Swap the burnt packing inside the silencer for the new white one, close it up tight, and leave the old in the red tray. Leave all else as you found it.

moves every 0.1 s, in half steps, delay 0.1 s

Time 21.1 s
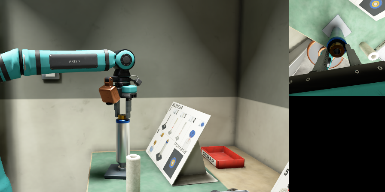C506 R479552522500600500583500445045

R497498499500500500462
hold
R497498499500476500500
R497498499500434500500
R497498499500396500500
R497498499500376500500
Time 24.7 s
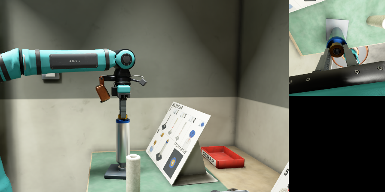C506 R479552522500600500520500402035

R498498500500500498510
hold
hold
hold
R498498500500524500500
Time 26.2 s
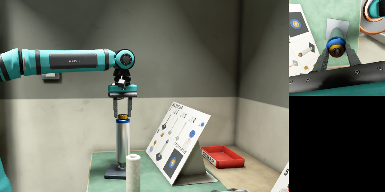C506 R479552522500600500402500482045

R498498498502626500500
R498498500502628500500
R497498499500628500500
R497498499499628498500
R497498500499628498500
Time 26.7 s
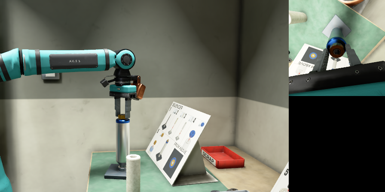C506 R479552522499600500430499572045

R497498500500628500500
R498498499500628500500
R498498499500626500500
R498498500500626498500
R498496500500626500500
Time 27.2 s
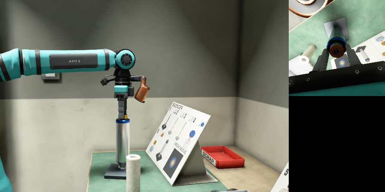C506 R479552522500600500521500598045

R497498499500628500500
R499498498500628500500
R497498500500628500500
R497498500500628500500
R498498499500628500500
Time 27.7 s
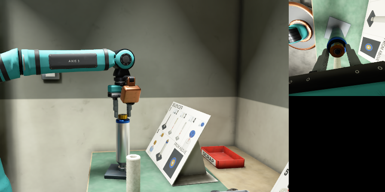C506 R479552522500600500593500537045

R498498499500626500500
R498498500500626500500
R498498500500604502500
R499498498501562502500
R499498498500524500500
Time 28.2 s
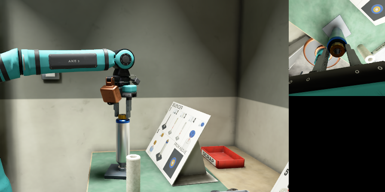C506 R479552522500600500586500449045

hold
R497498499500500500460
R497498499500498500460
R499498498500498500462
hold
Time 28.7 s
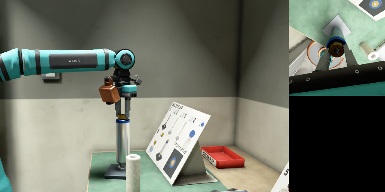C506 R479552522500600500583500445035

R497498499500476500500
R498498501500436500500
R498498501500396500500
R498498501500378500500
R496498501500372500500
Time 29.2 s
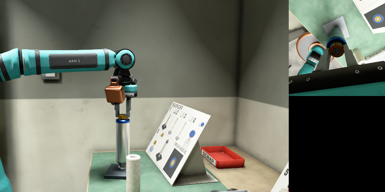C506 R479552522500600500599500483035

R496498500500372500500
R496498502500372500500
R496498501500372500500
R496498500500372500500
R494498500500372500500
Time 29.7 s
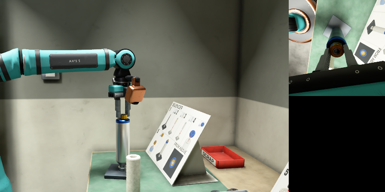C506 R480552522500600500569500572035

R496498501500372500500
R496498500500370500500
R496498499500370500500
R496498498500372500500
R494498499500372500500
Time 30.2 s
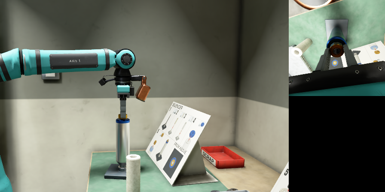C506 R480552522500600500478500598035

R494498498500372500500
R496498500500372500500
R496498499500372500500
R496498498500372500500
R496498497500372500500
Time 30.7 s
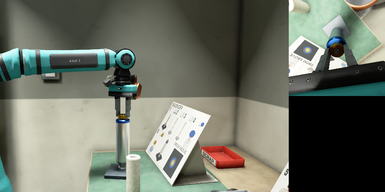C506 R480552522500600500407500536035

R495498497500372500500
R496498498500372500500
R496498498500372500500
R497498497500372500500
R497498498500372500500
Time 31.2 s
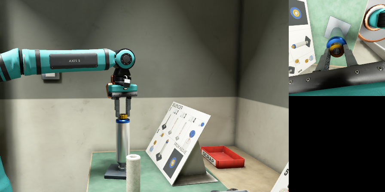C506 R479552522500600500418500443035

R497498497500372500500
R499498498500372500500
R497498499500372500500
R498498499500396500500
R498498498500436500500
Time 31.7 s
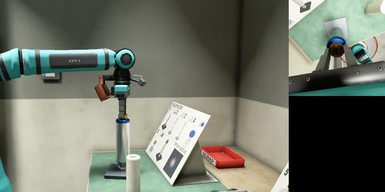C506 R479551522500600500502500400035

hold
R498498500
hold
hold
R498498500500500500510
hold
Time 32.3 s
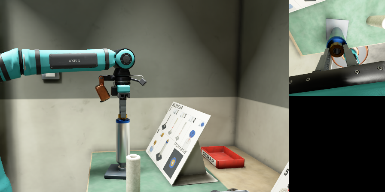C506 R479551522500600500520500402035

hold
hold
R498498500500524500500
R498498500500566500500
R498498500500604500500
R498498498500624500500
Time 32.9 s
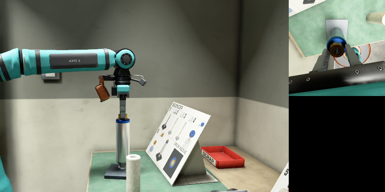C506 R479552522500600500507500400045

R498498498500628500500
R497498499500628500500
R497498499502626499500
R497498500502626499500
R498498499501628498500
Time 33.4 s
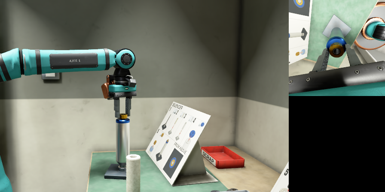C506 R479552522500600500422500438045

R498498499500628500500
R498498499500628500500
R498498500500628500500
R498498500500628500500
R497498499500626500500
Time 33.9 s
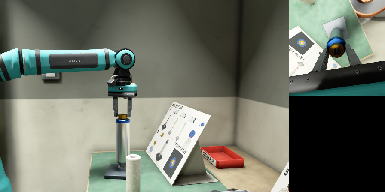C506 R479552522500600500405500531045

R497498499500626500500
R497498500499626498500
R498498499498628499500
R498498499500628500500
R498498499500628500500
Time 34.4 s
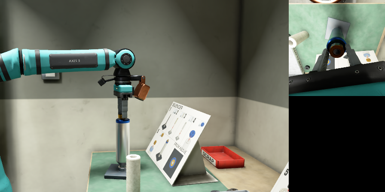C506 R479552522500600500472500596045

R498498500500628500500
R498498500500628500500
R497498499500628500500
R497498499500626500500
R497498500499626498500
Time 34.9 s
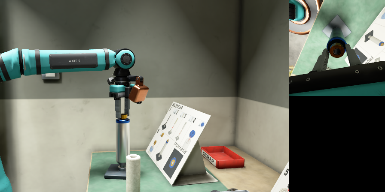C506 R479552522500600501565500576045

R498498499498626499500
R498498499500628500500
R498498499500628500500
R498498500500628500500
R498498500500604500500
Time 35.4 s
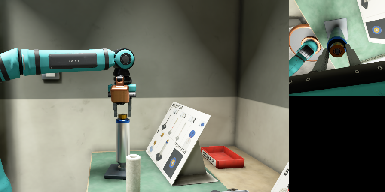C506 R479552522500600500599500489045

R499498498501562502500
hold
hold
R497498499500500500460
R497498499500500500460
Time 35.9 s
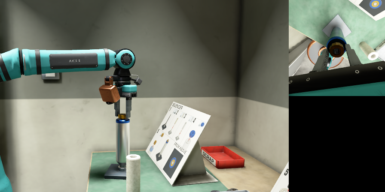C506 R479552522500600500583500445045

R497498499500500500464
hold
R497498499500476500500
R497498499500432500500
R497498499500394500500
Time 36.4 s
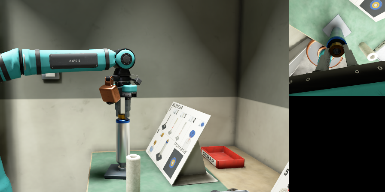C506 R479552522500600500587500451035

R498498501500374500500
R496498501500370500500
R496498500500370500500
R496498499500370500500
R496498501500370500500
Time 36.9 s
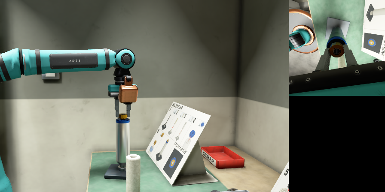C506 R480552522500600500591500542035

R496498500500368500500
R496498499500368500500
R496498501500368500500
R496498500500370500500
R496498499500370500500
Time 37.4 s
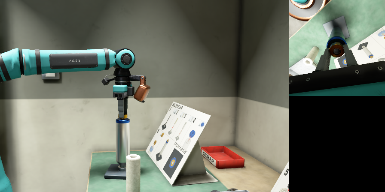C506 R480551522500600500513500599035

R496498500500370500500
R496498499500370500500
R496498499500370500500
R496496500500370500500
R496496499500368500500
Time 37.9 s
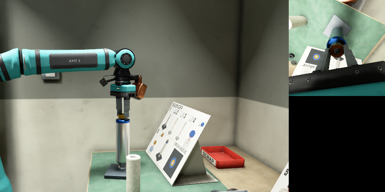C506 R480551522500600500424500565035

R496496498500368500500
R497496497500370500500
R496494499500370500500
R496492498498370500500
R496492497498370500500
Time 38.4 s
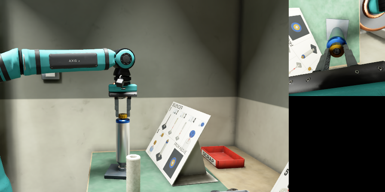C506 R479551522500600500404500471035

R498492499500370500500
R498494499500394500500
R499496499499436501500
hold
hold
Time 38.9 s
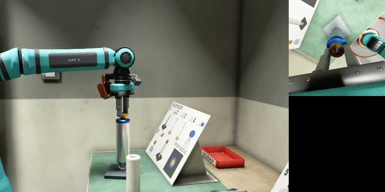C506 R479550522500600500452500412035

R497498499500500500500
hold
E500493
E517490
E550491
E589495
E623498
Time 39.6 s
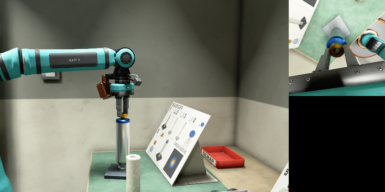C506 R479550522500600500453500412035

E646499
E656500
E630523
E583553
E540568
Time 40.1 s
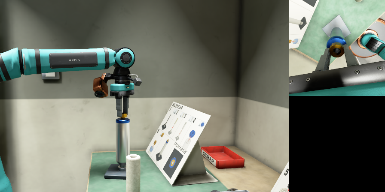C506 R479550522500600500453500412035

E514557
hold
hold
hold
hold
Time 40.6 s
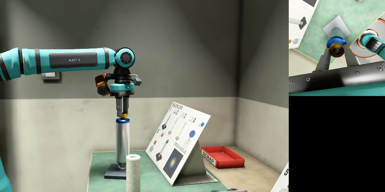C506 R479550522500600500453500412035

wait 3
E500490
E500466
E496437
E452445
E406463
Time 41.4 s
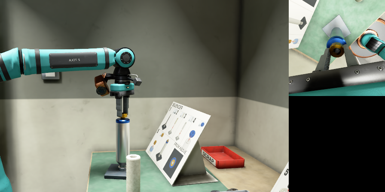C506 R479550522500600500453500412035

E366485
E352495
E359498
E381500
E415500
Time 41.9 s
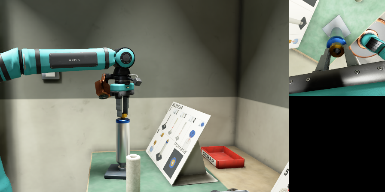C506 R479550522500600500453500412035

hold
hold
hold
hold
hold
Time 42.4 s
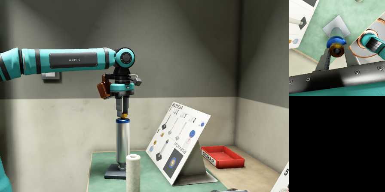C506 R479550522500600500453500412035

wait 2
R497476499
R500458500
R511448503501500497500
R530452509503500496500
R560450518503500494500
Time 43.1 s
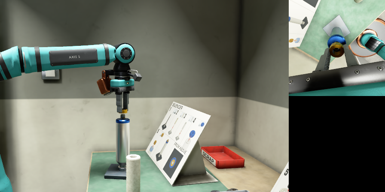C506 R480545522500600500453500412035

R585442527506500490500
R602440534504500486500
R603442536504500486500
R597446532504500486500
R590450529505500488500
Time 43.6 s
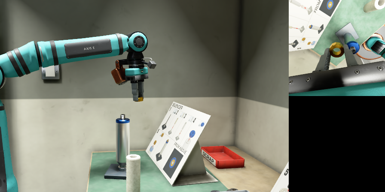C506 R498533528507600503453506412035

R595450529505500488500
R604448533506500486500
R614446537506500486500
R614446537506500486500
R613446535506500486500
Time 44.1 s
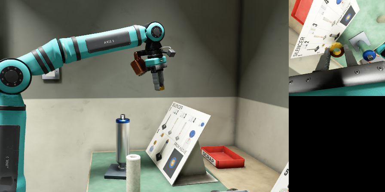C506 R520522536516598507454513412035

R608450534506500486500
R589462528504500487500
R563474521
R532486510
R511492503501500497500
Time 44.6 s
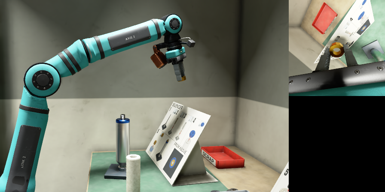C506 R543513543525596510455520413035

hold
hold
hold
R487510502
R473524505499502503500
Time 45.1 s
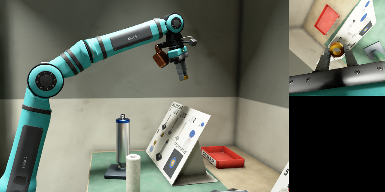C506 R544513543526596510456521413035

R449550510498506505500
R431572515498510505500
R419592518497510508500
R413596521498510508500
R415598521499510510500
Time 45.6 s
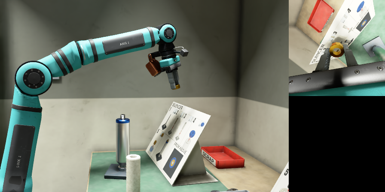C506 R534525546523597508451518415035

R416600523499512510500
R416600520497512511500
R415600520497510509500
R414600520497510509500
R415600521499510508500
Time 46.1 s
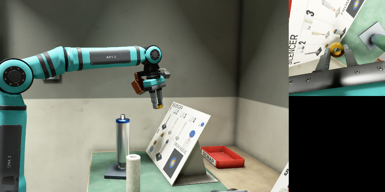C506 R515548551517599504443513419035

R415600520500510510500
R417600520500510510500
R419598520500510510500
R420596522500512510500
R422592519499510508500
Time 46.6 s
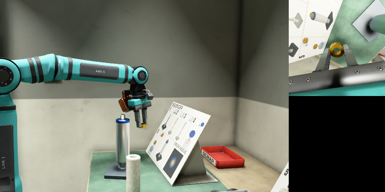C506 R497571556510599501436508424035

R425590518499510508500
R424594518500510508500
R424596519501510510500
R428592517500510508500
R439582516500508508500
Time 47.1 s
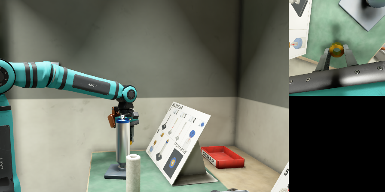C506 R481593561504600500429503429035

R461568509
R480556503
R493542499
R497532497
R499518499
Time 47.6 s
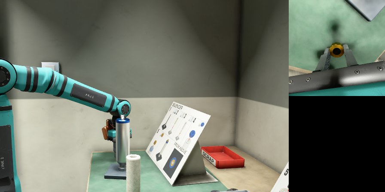C506 R472608563500600500427500432035

hold
hold
R499500499500502500525
hold
hold
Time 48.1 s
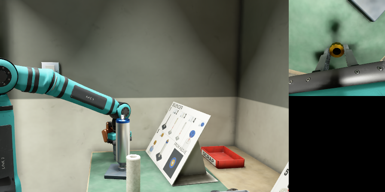C506 R472611563500600500427500432045

hold
R499492499
R500468497500510500500
R500440497500522500505
R501408493501534499500
R502392488500540500500
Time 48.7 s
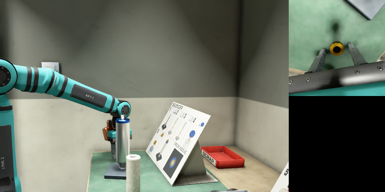C506 R472607563500600500423500436065

R507384480500544500503
R511386472500544500506
R514390462500544500500
R515392454500544500503
R517398444500546500500
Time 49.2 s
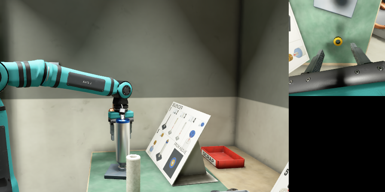C506 R474583559500600500407500464071

R520404435500546500503
R519412424500546500500
R517418416500544500503
R513424411498544500500
R509428408498544500503
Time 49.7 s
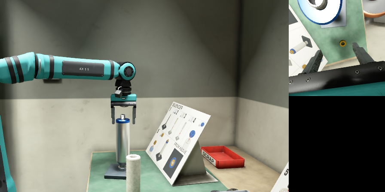C506 R479562544500600501400500499080

R503428410498544498500
R497430414500542498500
R492444430498534498500
R493466452498522501500
R496484476498512501500
